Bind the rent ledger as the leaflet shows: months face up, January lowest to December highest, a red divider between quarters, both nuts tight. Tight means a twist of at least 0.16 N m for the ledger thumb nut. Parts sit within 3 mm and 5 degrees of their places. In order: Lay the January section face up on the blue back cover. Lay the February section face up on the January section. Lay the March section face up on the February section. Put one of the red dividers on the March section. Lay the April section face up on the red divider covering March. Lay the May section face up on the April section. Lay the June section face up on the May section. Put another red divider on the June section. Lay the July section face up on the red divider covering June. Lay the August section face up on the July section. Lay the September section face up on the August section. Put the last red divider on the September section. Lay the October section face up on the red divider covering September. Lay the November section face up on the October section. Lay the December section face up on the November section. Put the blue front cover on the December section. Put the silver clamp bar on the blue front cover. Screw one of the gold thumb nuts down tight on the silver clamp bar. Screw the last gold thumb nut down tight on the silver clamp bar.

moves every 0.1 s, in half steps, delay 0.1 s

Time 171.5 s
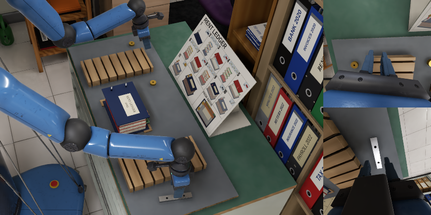C550 R531815425500600500520500402040e452750429 L499815609521597513518509402022e418767561

R500514500
R500538500
R500554500
R500558500
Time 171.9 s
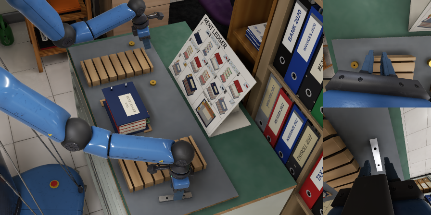C550 R531822425500600500520500402040e453748429 L499815609522597513518509402022e418767561

R500546500499500498460
R501520502
hold
hold
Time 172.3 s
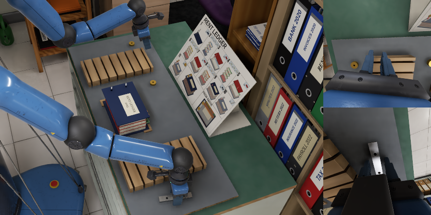C550 R532828425500600500520500402040e455747429 L499815609521597513518509402022e418767561

hold
hold
hold
hold
R499490498
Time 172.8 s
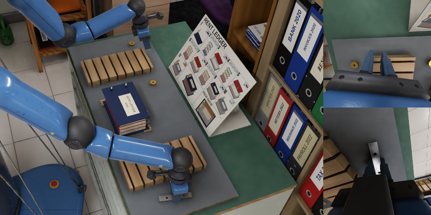C550 R532828425500600500520500402019e455747429 L499815609521597513518509402022e418767561

R499472498
R500448500
R500426500
R498414501
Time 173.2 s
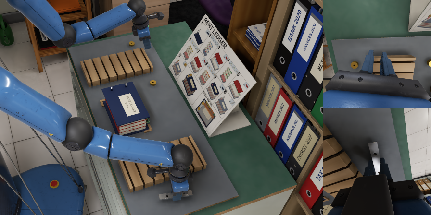C550 R532818425501600500520500402019e452750429 L499815609521597513518509402022e418767561

R498410501
R500420500
R500438500
R500462500
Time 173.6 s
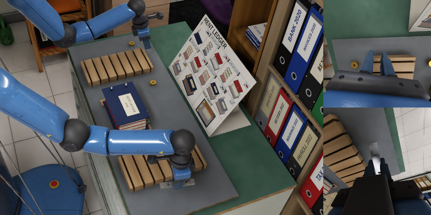C550 R531802425501600500520500402019e451750429 L499815609521597513518509402022e418767561

R502484499
hold
hold
hold
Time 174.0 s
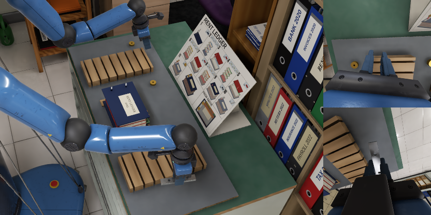C550 R532799425500600500520500402019e452750429 L499815609521597513518509402022e418767561

B499502500
B495507500
B489514500
L496500505 B484521500
B480528499
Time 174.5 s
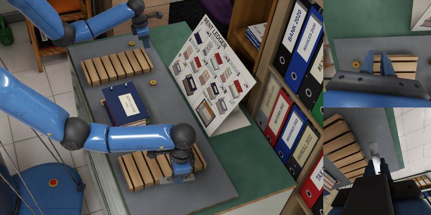C550 R529800428500600500520500402019e448750435 L497815612521597513518509402022e414767566

B476533499
B473537500
B472539500
B472539499
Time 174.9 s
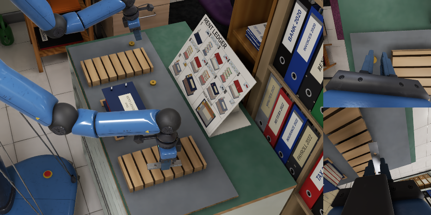C550 R517799443500600500520500402019e436750450 L485815628521597513518509402022e402767582

B473538499
B474536499
B476532499
B480527500
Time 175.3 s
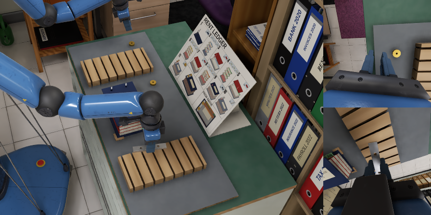C550 R503799460500600500520500402019e423750465 L471815645522597512518508402022e390767597

B485521500
R503502496 B490514500
B496506500
hold
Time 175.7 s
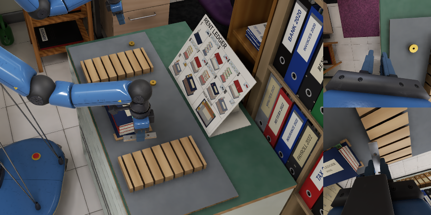C550 R498799467501600499520499402019e418750472 L466815652522597512518508402022e385767603

hold
hold
hold
hold
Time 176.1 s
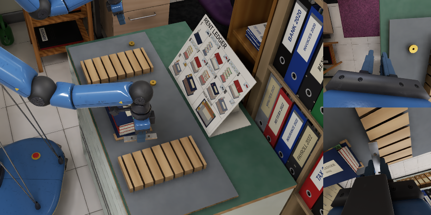C550 R499800466500600500519500402019e419750471 L467815650521597513518509402022e386767603

hold
hold
hold
hold
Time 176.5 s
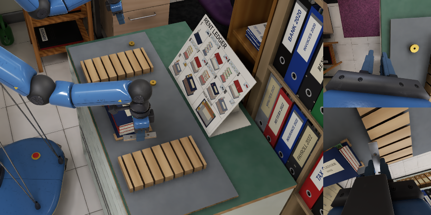C550 R498799467500600500520500402019e419750472 L467815651522597512518509402022e386767603

R497500520500498500500 L511500482498508505500
R493500545500496500500 L524502466496516509520
R486500570500494500500 L535502448494524515500
R483500588500492500500 L542502431492530518500
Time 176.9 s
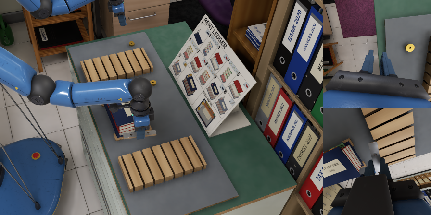C550 R497799473500600500522500402019e417751475 L470816646518598509509508401022e391765603

R478504592500492500500 L543498421493532520500
R476504592501492502500 L538496421493532520500
R472502589501492502500 L527494434495526516500
R467500589500490500500 L517492452497518511500
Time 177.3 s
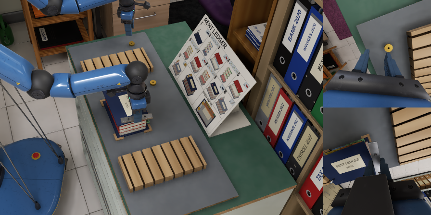C550 R493800493500600500527500404019e414754484 L479816629504600502485502401042e402758601

R463500589502490499500 L507494476497510506500
R459500587503492501500 L501498493
R456500584501492502500
R455500580500492500500
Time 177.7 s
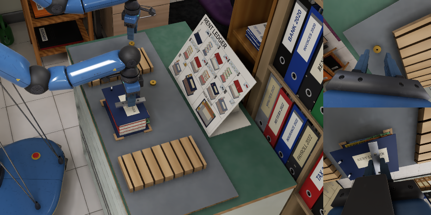C550 R485800513500600500534500406019e408757492 L481815624500600500478500402042e405757600

R460502564500492500500
R471500546
R485500522
hold
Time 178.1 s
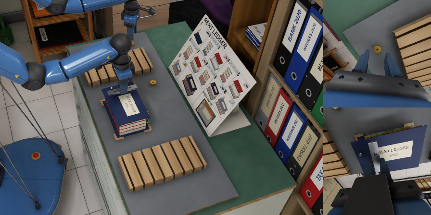C550 R477801526500600500538500408019e404759496 L481815625500600500478500402042e405757600

hold
R500498500500498500500
hold
hold
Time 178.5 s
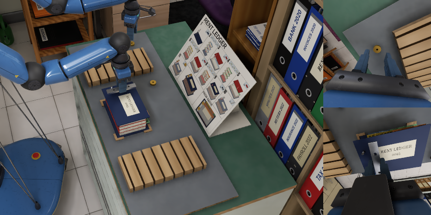C550 R477801525500600500539500408019e405758496 L481815625500600500478500402042e405757600

hold
hold
R493502513
R486502528
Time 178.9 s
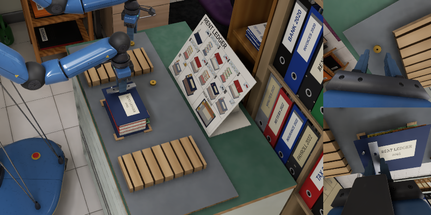C550 R477801527500600500539500408019e404759496 L481815625500600500478500402042e405757600

R483502535
R485502534
R491502521
R497502506
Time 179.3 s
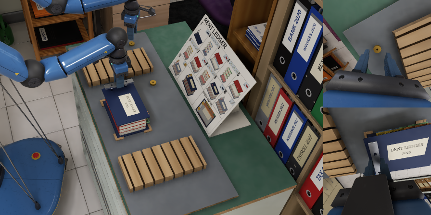C550 R474801533500600500539500408019e403759499 L481815625500600500478500402042e405757600

R499506498
R501510497
R502510499
R500508500
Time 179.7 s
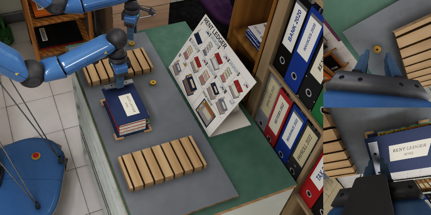C550 R474803533500600500539500408019e403759499 L481815625500600500478500402042e405757600

R499506498
hold
hold
R500498500
R500500500 L500502500
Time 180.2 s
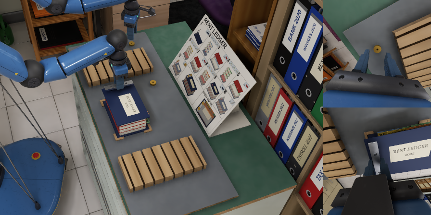C550 R474804533500600500539500408019e403759499 L481815625500600500478500402042e405757600

R500506500 L499524498
R500514500 L497548499
R499516498 L496558497
R499514498500500500515 L496554497500502500460
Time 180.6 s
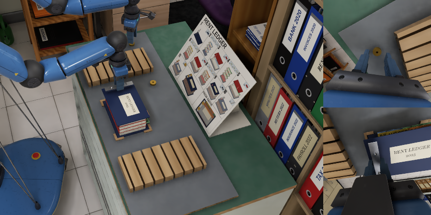C550 R474807533500600500539500408019e402759498 L480824624499600500478500402042e405757600

L496532497502502499460
L499510498502500499460
L500500500
L500498500500500500467
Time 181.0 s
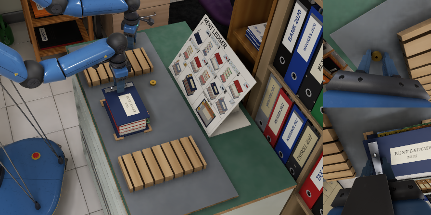C550 R474808533500600500539500408034e402759498 L480828624500600501478500402025e405757600

hold
R499498503 L500496500
R499486503 L500478496
R500474500 L502462483499502498500
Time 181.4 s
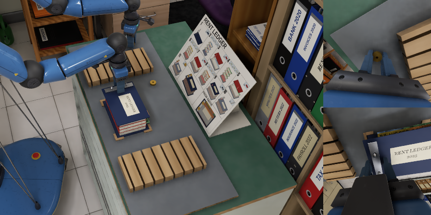C550 R474807533500600500539500408034e402759498 L480826624500600500478500403025e404757600

R499470498 L508462449500508500500
R502470495 L515470416500512500500
R517470481503504496500 L513476401500512500500
R533466465503510494500 L510478398498512501500
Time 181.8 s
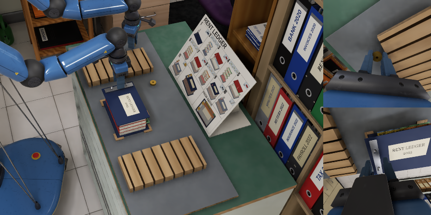C550 R475800531501600501538500407034e404758498 L482819608501600501471501404025e404759593

R549456448504516491500 L505476399498514501500
R560446435505518488500 L501476399500514500500
R559442426504518486500 L494476400500514500500
R555442421504518486500 L488476401498514501500
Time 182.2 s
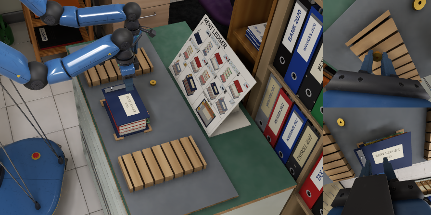C550 R487789518510599503526501403034e409756493 L483814586500600501461501408025e403760584

R551442419504518486500 L482476402498514501500
R546442419504518486500 L480476403500512500500
R534452430502516487500 L476476404500514500500
R525462447501512490500 L470476405498514501500
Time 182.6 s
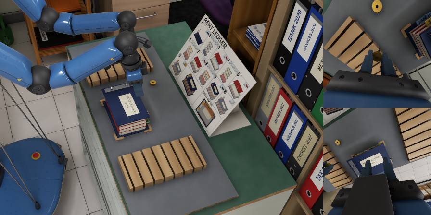C550 R498776499521598504512502401034e414754486 L477808562500600500450501413025e400762576

R512480473 L464474408498514501500
R502492492499502498500 L461474410500514500500
L456476413500514500500
L453476416498514501500
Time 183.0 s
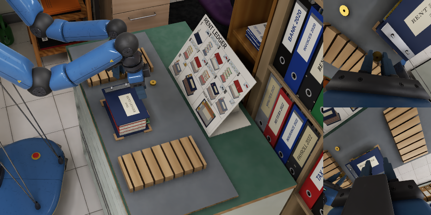C550 R499775497522597504510501401034e415753484 L470804544501600501442501418025e395763568

L459480431498512501500
L468484451501508502500
L484492475
L495498491
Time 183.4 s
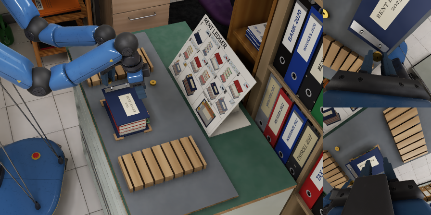C550 R498775497523597504510501401034e415753484 L463800533500600501437501422025e393764564

L500500500
hold
R500500500
hold
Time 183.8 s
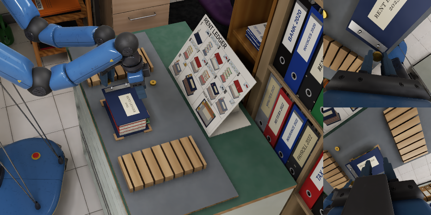C550 R499775497522597504510501401034e415753484 L463800533500600501437500422025e393764564

L503498496
L511500491
L516502488
L518502488
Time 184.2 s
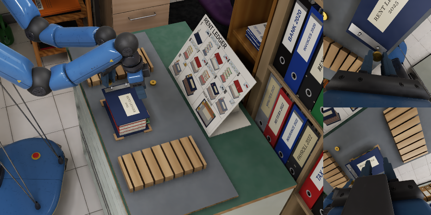C550 R499775497522597504510501401034e415753484 L465801532500600501437500422025e395763563

L515502489
L506502494
L499504498
L498506501
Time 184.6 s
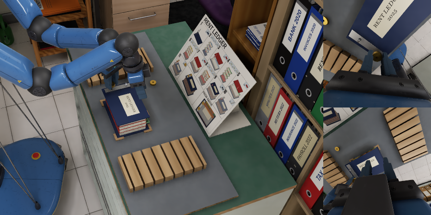C550 R499775497522597504510501401034e415753484 L467801530500600501437500422025e396762562

L498510501
L498512501
L500510500
L500508500
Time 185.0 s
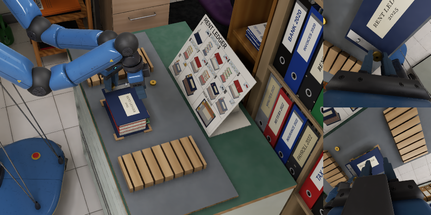C550 R499775497522597504510501401034e415753484 L467804530500600501437500422025e396762563

L500504500499528498500
L499500498499574498500
L499500498500606500500
L499500498500616500500
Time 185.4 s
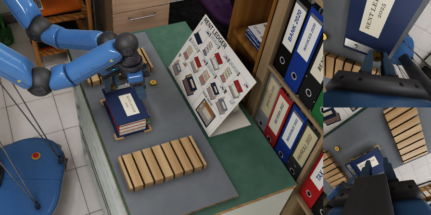C550 R499775497522597504510501401034e415753484 L467804530500600500408500460024e395762563

L497500499500618500500
L497500499500618500500
L497500499500618500500
L497500499500618500500
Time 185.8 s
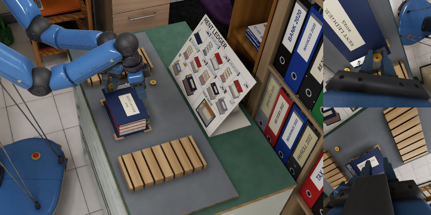C550 R499775497522597504510501401034e415753484 L467804530500600500411500546024e395762563

L498500501500616500500
L498500501500616500500
L498500501500618500500
L498500501500618500500
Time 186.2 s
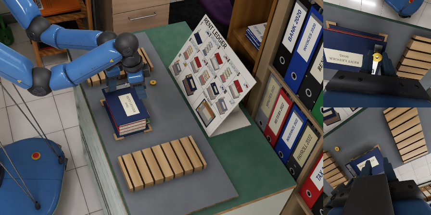C550 R499775497522597504510501401034e415753484 L466804530500600500480500598024e395762563

L498500501500618500500
L498500501500618500500
L498500501500618500500
L498500501500618500500
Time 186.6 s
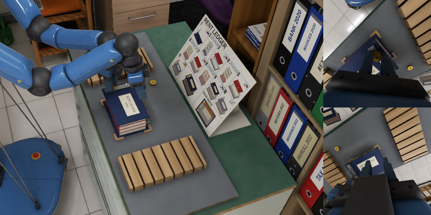C550 R499775497522597504510501401034e415753484 L466804530500600500564500577024e395762563

L498500501500618500500
L498500501500616500500
L498500501500616500500
L498500501500618500500
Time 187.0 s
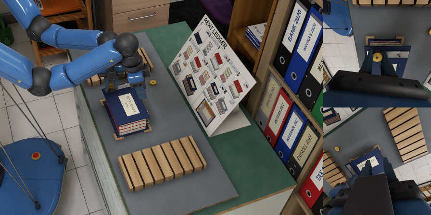C550 R499775497522597504510501401034e415753484 L467804531500600500600500500024e395762563

L500500500500618500500
L500500500500618500500
L500500500500618500500
L500500500500618500500
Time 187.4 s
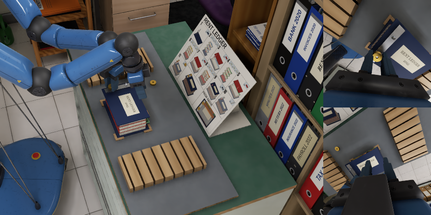C550 R499775497522597504510501401034e415753484 L467804530500600500562500422024e396762563

L500500500500618500500
L500500500499618498500
L500500500499590498500
L500500500500542500500
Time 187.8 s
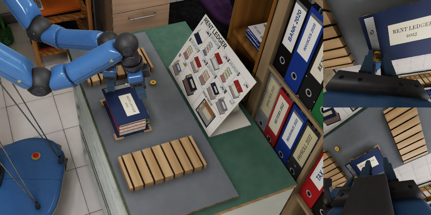C550 R499775497522597504510501401034e415753484 L467805530500600500486500401024e395762563

L500500500500512500500
hold
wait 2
L500500500500500500510
L500500500500494500507
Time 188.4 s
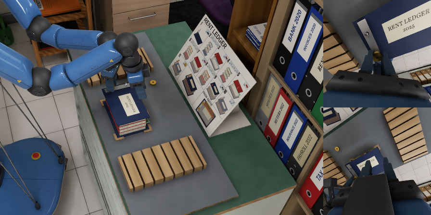C550 R499775497522597504510501401034e415753484 L467805530500600500481500402024e396762563

L500500500500454500500
L498500501500408500500
L498502501500388500500
L500502500500384500500
